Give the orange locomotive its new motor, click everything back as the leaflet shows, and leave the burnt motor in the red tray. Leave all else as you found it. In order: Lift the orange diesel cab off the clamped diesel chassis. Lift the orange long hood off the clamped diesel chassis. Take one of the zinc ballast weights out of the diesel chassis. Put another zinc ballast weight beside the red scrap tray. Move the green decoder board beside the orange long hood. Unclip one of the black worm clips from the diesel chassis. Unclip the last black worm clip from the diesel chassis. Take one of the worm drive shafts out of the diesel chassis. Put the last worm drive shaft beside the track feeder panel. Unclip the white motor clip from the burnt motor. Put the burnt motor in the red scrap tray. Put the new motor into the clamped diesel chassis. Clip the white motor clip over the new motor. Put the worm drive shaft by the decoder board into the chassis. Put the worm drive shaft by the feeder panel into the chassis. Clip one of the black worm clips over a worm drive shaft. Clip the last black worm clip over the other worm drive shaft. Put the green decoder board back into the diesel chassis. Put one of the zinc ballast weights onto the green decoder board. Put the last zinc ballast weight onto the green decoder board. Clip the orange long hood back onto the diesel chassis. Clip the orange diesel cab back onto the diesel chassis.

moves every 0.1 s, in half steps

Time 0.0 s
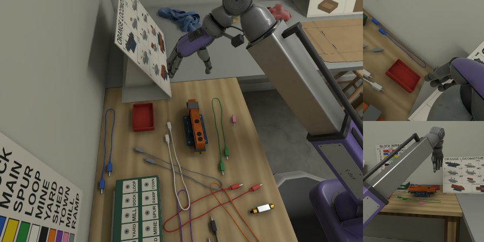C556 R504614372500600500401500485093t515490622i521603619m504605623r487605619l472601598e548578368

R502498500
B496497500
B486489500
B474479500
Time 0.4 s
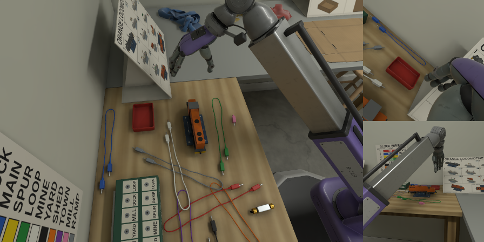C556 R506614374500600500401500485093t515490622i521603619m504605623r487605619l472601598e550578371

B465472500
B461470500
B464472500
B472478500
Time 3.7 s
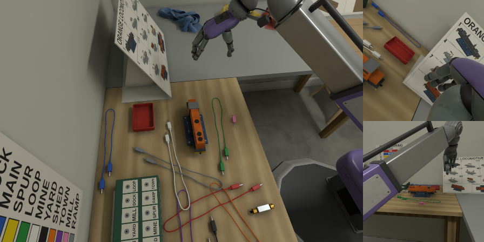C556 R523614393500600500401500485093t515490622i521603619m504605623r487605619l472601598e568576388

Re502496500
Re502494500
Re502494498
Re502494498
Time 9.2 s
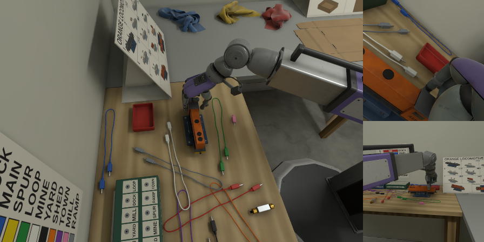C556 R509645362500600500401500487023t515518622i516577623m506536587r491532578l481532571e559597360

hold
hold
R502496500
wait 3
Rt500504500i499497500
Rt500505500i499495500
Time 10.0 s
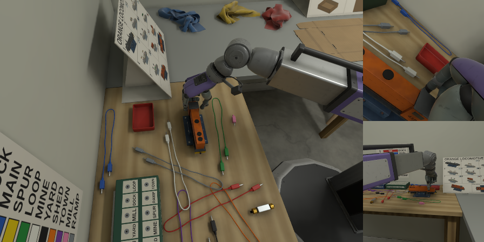C556 R509644362500600500401500487021t515520622i515576623m506536587r491532578l481532571e559597360

Rt500505500
Rt500504500i500494500
Rt500504500i500493500
Rt500504500i500498500
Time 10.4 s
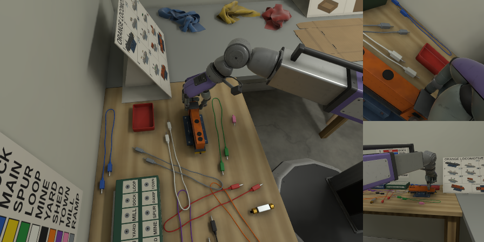C556 R508644362500600500401500487014t515525622i515572623m506536587r491532578l481532571e559597360

Rt500504500
Rt501513496i502482497m501500498r500499498l501500498
Rt503526490i505467491m501498496r500499496l502499497
Rt505536482i508456483m501498496l502499496
R502496502t505537482i508459484m500498496r500499496l502499496
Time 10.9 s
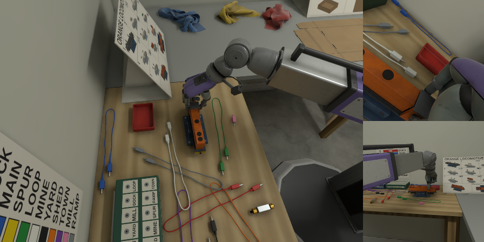C556 R509644362500600500401500487011t515526622i515569623m507535584r492531576l482531569e559597360

R502492502t505538482m500498496r500499496l502499496
R504480500i508459484m500498496r500499496l502500496
R504462500m500499496r500499496l501500496
R502444500t505538481m500499496r500499496l501500496
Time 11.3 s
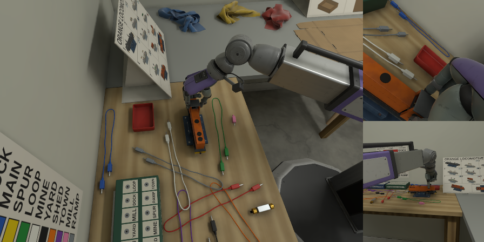C556 R509642362500600500401500487009t515526622i515569623m507533580r492530572l484530563e559593360

R500426500m500499496r500499496
R486438503m500499496r500499496l500500497
R462470507m500499496r500499496
R439508511
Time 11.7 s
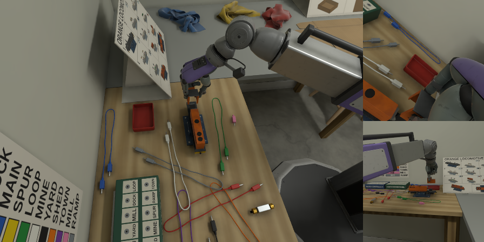C556 R507629363500600500401500487009t515526622i515569623m507532575r492528568l483530559e555584361

R425536514m500500497r500500497l500501499
R427556514
R439570511
R462570505t506537482m500501498r500501498l501500500
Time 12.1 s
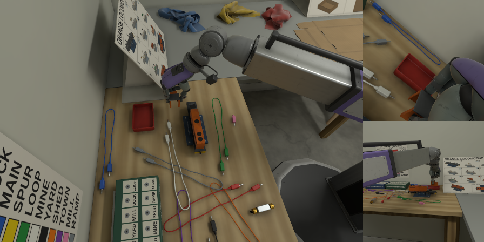C556 R491640366501600500401501487009t515526622i515569623m507532572r492528565l483531557e541593364

R482566501
R498552500
R504538500
R504520500
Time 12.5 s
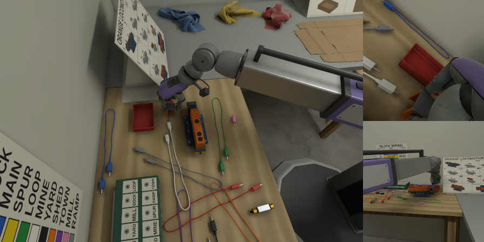C556 R488652366500600500401500487009t516526622i515568623m507533570r492529564l483531557e539603365

R502508500
hold
hold
R502498500t501520493i503478495
R502496500t499500500i500499500r500500501
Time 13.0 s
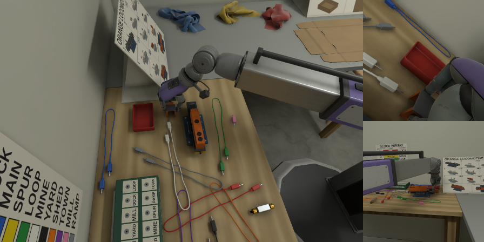C556 R488653366500600500401500487010t516526622i515568623m507533570r492529564l483531557e539604365

Rt500499500i500501500r500500501
Rr500500499
Rt501501499i500501500r500500499
Rt501500500i500501500
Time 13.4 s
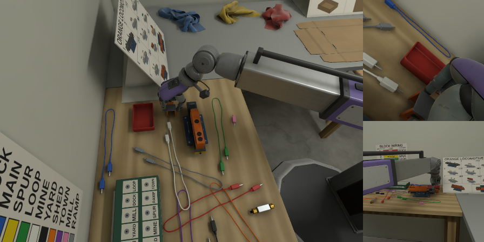C556 R488653366500600500401500487013t516523622i515570623m507533570r493529565l483531557e539604365

Rt500496500i500505500m500500501r499500500l500500501
R500494500t500493499i500509499m500502505r499500504l500499504
R500476500i500507500m500501510r499499506l499500508
R502456498t499498500i500502500m499502512r499502508l500500506
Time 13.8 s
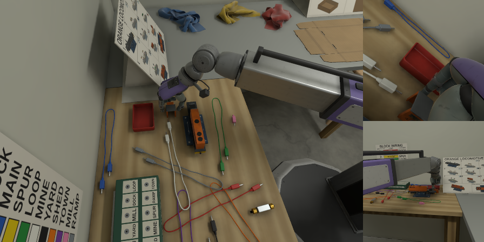C556 R488651366500600500401500487023t516518622i515578623m507534575r492529569l483530560e539602365

R507438493r500502506l500502509
R517430485m499502504r500502505l500502506
R539446463t500501500m500501503
R559464443m500501503r500501502l500501502
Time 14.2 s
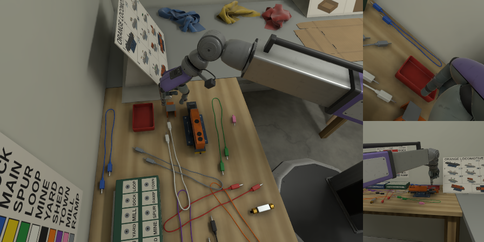C556 R492638362500600500401500487023t515518622i515577623m506536583r492531577l482532568e543592361

R570476430l500501502
R570478428m500501502
R567490432l500500502
R561504441
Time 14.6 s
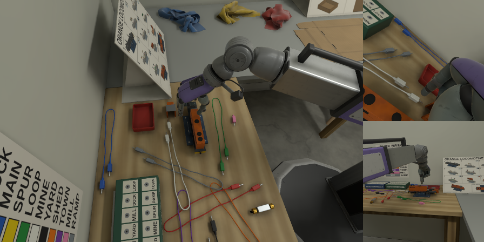C556 R506635348499600501401499488023t515518622i515577623m506536586r492532578l482532570e557589348

R539528463
R515544485
R502544498
R500532502
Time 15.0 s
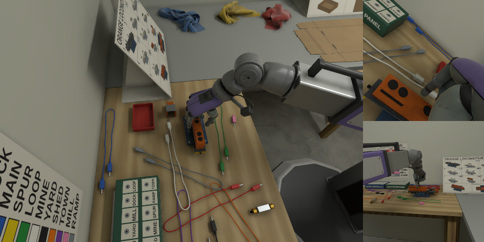C556 R511642343500600500401500487023t515518622i515577623m506537586r492532578l482532571e563595343

R500516502
hold
hold
hold
Rt500503500i500490500
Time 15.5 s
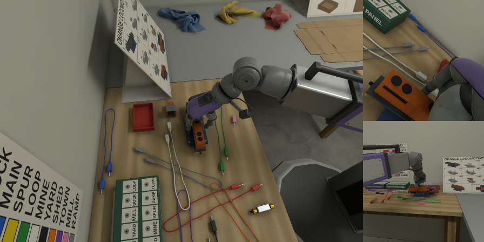C556 R511644343500600500401500487023t515518622i515577623m506537586r492532578l482532571e562597344

Rt500505500i500489500
Ri501490499
Rt500504500i501493499
Rt500504500i500499500
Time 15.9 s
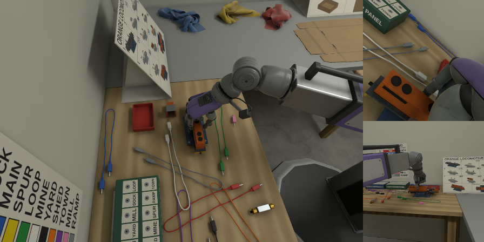C556 R511644343500600500401500487014t515523622i515567623m506537587r492532578l482532571e562597344

Rt500504500i500502500
Rt500505500
Rt500505500
Rt500505500i500501500
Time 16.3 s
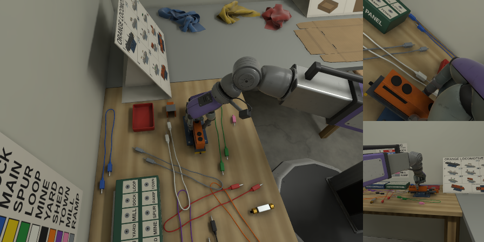C556 R511644343500600500401500487010t515527622i515569623m506537587r492532578l482532571e562597344

Rt500505500i500502500
Rt500502500
Rt501514495i501487498m500499498r500499498l501500499
Rt503527487i504471492m500498496r500499496l501499497
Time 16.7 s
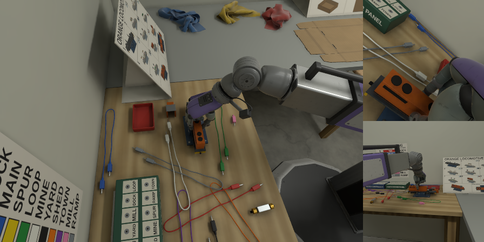C556 R511644343500600500401500487006t515531622i515568623m506536586r492531578l482532570e562597344

Rt505537479i506462485m500498496l502499496
Rm500498496r500499496l502499496
Rt505537479i507463484m500498496r500499496l502500496
Rt505536480m500499496r500499496l501499496
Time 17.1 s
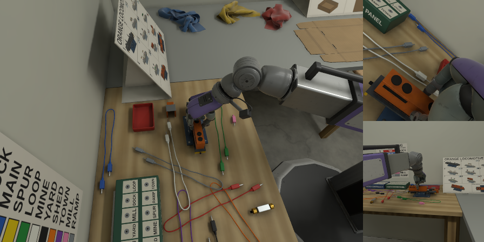C556 R511644343500600500401500487002t515533622i515566623m506534581r492530573l483531564e563597344

Rm500499496r500499496l501499496
Rm500499496r500499496l501499496
Rm500499496r500499496
Rm500499496r500499496l501500498
R502496500m500499496r500499496
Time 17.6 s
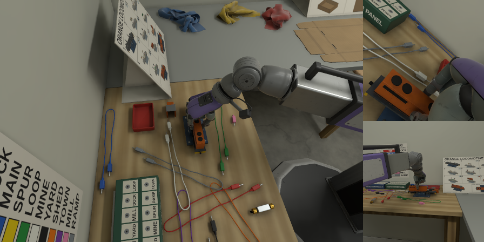C556 R511644343500600500401500487002t515533622i515566622m507533576r492529569l484530560e562597344

R502494500m500499496r500500496l500501499
R502488500
R502480500m500500497l500501499
R502470500r499500497
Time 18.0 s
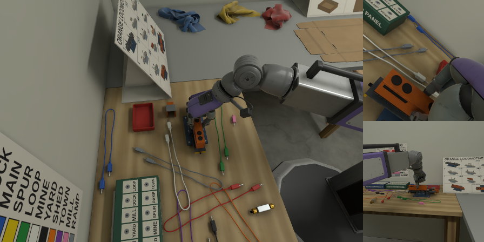C556 R511642343500600500401500487001t515533622i515566623m507532571r492529565l483530558e563595344

R502456500
R511452511
R527460530
R545480552
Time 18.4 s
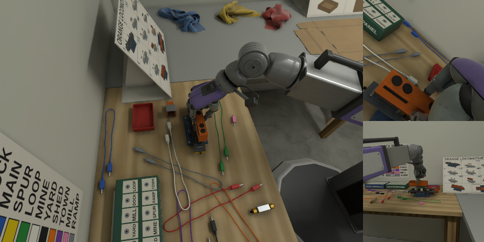C556 R513634345500600500401500487001t515533621i515567623m507532570r492528564l483531557e565588346

R558504569
R563522577
R567530581
R567530581
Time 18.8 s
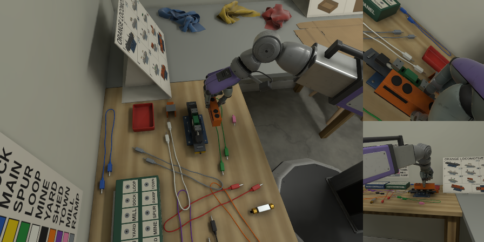C556 R526637361499600500401499487001t515533621i515567623m507532570r492528564l483531557e576591358

R567528581
R567528581
R567528579
R556532568
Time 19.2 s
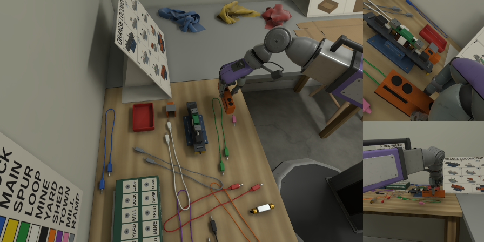C556 R538643376499600500401499487001t515533621i515567623m507532570r492528564l483531557e588597372

R540538549
R522540528
R509534511
R502522500
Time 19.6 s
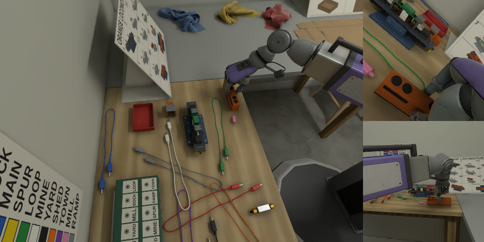C556 R546652385500600500401500487001t515533621i515567623m507532570r492528564l483531557e593603377

R500508498
hold
hold
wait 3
R500500498
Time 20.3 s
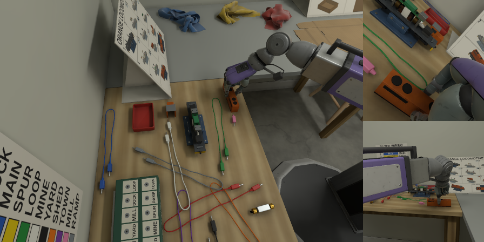C556 R546653385500600500401500487001t515533621i515567623m507532570r492528564l483531557e593604377

hold
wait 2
Rt502519492i503480494r500500499
R500498500t499500500i500499500r501500500l501500500
Rt500499500i500501500r499500500l499500500
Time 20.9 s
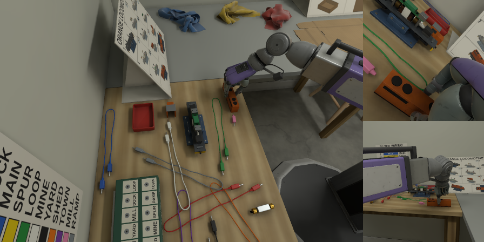C556 R545653385500600500401500487002t515532622i515568623m507532570r492528564l483531557e593604377

R502496500r499500500l499500500
Rt501500500i500501500l500500501
Rl501500500
Rt500496499i500504500m500500501l501500501
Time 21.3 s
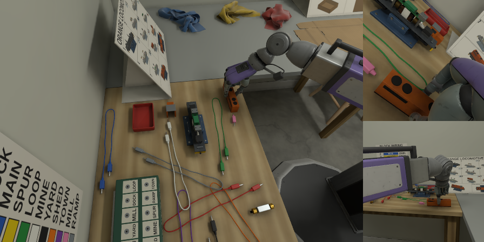C556 R546653385500600500401500487005t515531622i515570623m507532570r491528565l482530557e593604377

R500496500t500491499i500507500m500500503r500500503l501500506
R500476500t500492500i500506500m500502511r500502509l500500505
R498456498i500503500m500502508l500501509
R481446486i500499500m500501505r500501505l500501505
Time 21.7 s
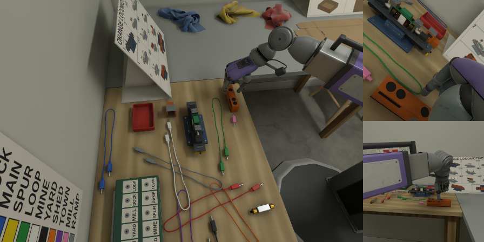C556 R545647384500600500401500487017t515522622i515576623m507534579r492530573l482531564e593600377

R459448469t500500501i500498500m500501506r500501505l500502507
R438460453t500501500i500497500r500501503l500501502
R423476442i500497500r500501503l500501502
R415484439m499501503l500501502
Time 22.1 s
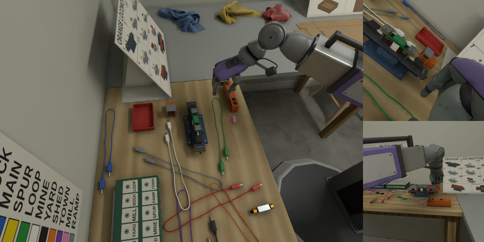C556 R531639374500600500401500487015t515523622i515573623m507534584r492531577l482532568e582593370

R414484437m499501502l500501503
R419482439m500501502
R421486440m500502501
R434500451
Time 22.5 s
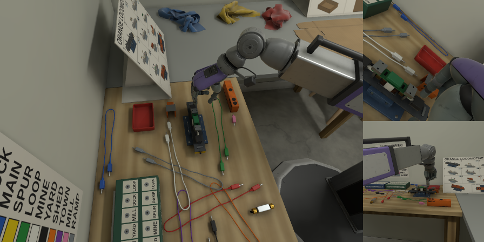C556 R516637363501600500401501487015t515523622i515572623m506535586r492531578l482533570e565590360

R453516464m500501501
R476524482
R493526493
R502516500
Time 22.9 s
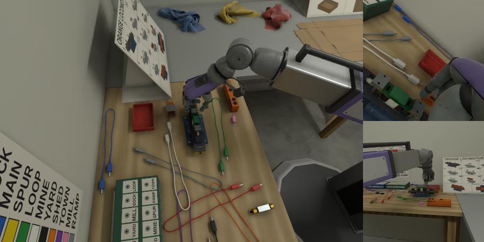C556 R509641358500600500401500487016t515523622i515572623m506536587r492531578l482533570e559594356

hold
R502500502
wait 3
Rt500503500i500498500
Rt500505500i500497500
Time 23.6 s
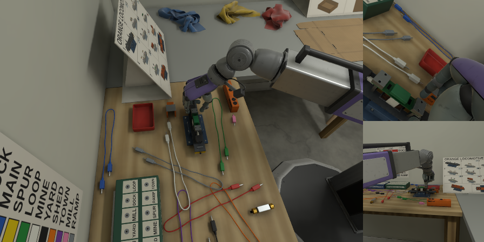C556 R509642358500600500401500487014t515525622i515571623m506536587r492531578l482533570e560595356

Ri500497500
Rt500504500i500497500
Rt500504500i500496500
Rt500504500
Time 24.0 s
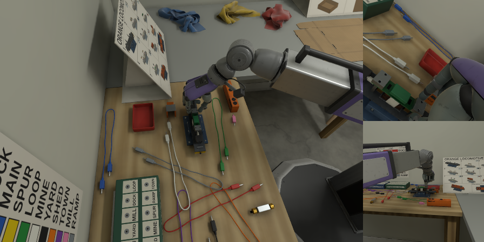C556 R509642358500600500401500487007t515530622i515567623m506536587r492531578l482533570e560595356

Rt500504500i500496499
Rt500504500i500496499
Rt500504500
Rt500502499i500499500m500500499
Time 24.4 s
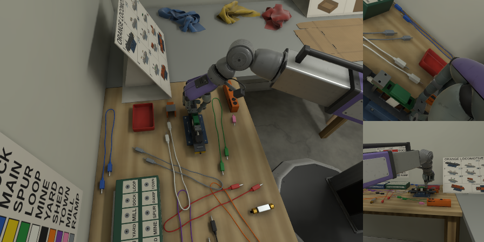C556 R509642358500600500401500487003t515532622i515565622m506536587r492531578l482533570e560595356

Rt501507497i501495499m500499497r500499497l501499498
Rt501511495i501490498m500498496r500499496l501499496
R500486502t501510496m500498496r500499496l502499496
R500466504m500498496r500499496l502499496
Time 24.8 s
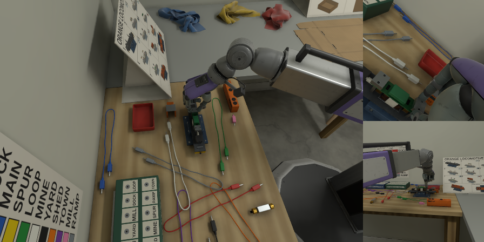C556 R509640358500600500401500487000t515534621i515565622m506535583r492530575l483531566e560594357

R502462526m500498496r500499496l501500496
R505478562t501508497m500499496r500499496l501499496
R505496590m500499496r500499496l501499496
R506508602m500499496r500499496l501500496
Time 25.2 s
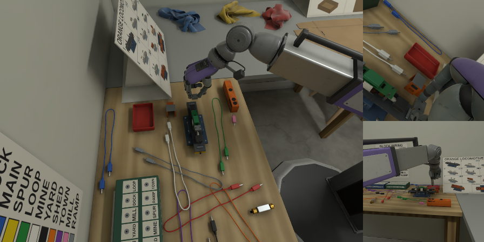C556 R510637372500600500401500487000t515534621i515564622m507533578r492529570l484530561e559590366

R505528584m500499496r500499496l500500497
R504558550m500499496r500499496
R502572522m500499496r500500496l500500498
R500570506
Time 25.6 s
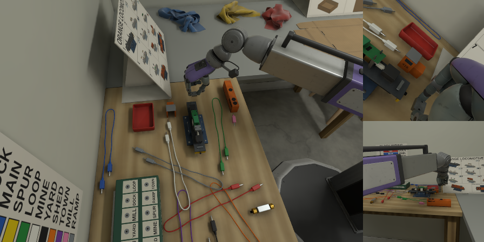C556 R510647381500600500401500487000t515534621i515564622m507532574r492528567l483531558e559599377

R502554502m500500497r500500497
R502538500
R502522500
Rm500500498r500501498
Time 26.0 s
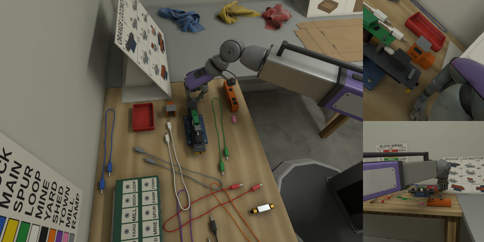C556 R510657382500600500401500487000t515534621i515564622m507532571r492528565l483531556e559607377

hold
hold
Rt500504499i501495499r500500499
Rt501500500i500501500m500500501r500499500
R500496500t500499500
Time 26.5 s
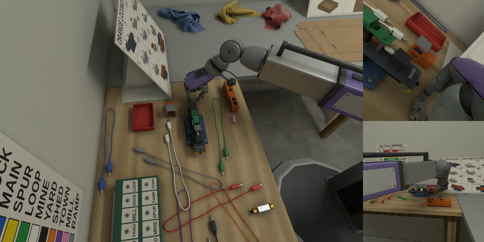C556 R510657382500600500401500487001t516533621i515566622m507532570r493528565l483531556e560607377

hold
Rt500499500i500501500
Rt500499500
Rt500498500i500502500
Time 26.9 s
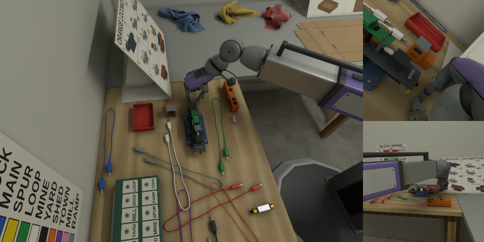C556 R510656382500600500401500487003t515532621i515567622m507532571r493528565l483531556e559607377

R502494498i500501500
R502474498t500495500i500502500m500501503r499501505l500499504
R502450500m500502511r499501506l499500508
R502426500t500496501m500502508r499500506l499500506
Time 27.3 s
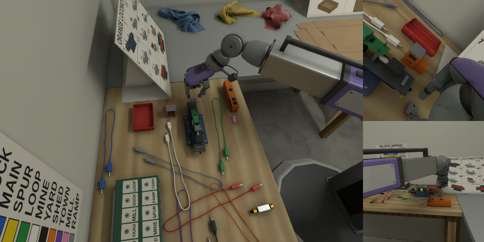C556 R510649382500600500401500487009t515527621i516569622m507533577r492529570l483530562e560603377

R501418492m500501504r499502506l499502509
R501432460t500498501i500501501m500501503r500502505
R502458426r500502505
R504478399
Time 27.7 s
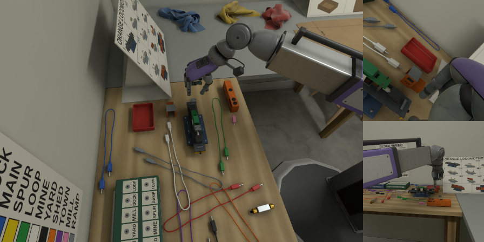C556 R510637371500600501401500487012t515525622i516570623m507535582r491531577l482532568e560591370

R505486389m499502506r500501502l500501502
R505490387
R503494391
R503506409l501500501
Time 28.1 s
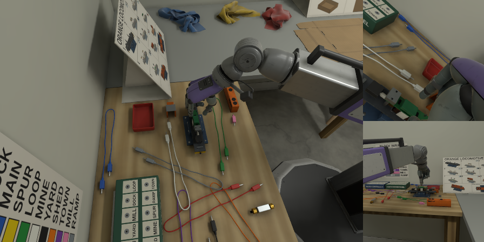C556 R511636348500600501401500488013t515525622i516570623m506536587r492531578l482532570e562590350

R502518432
R503528462
R501528486
R502518502
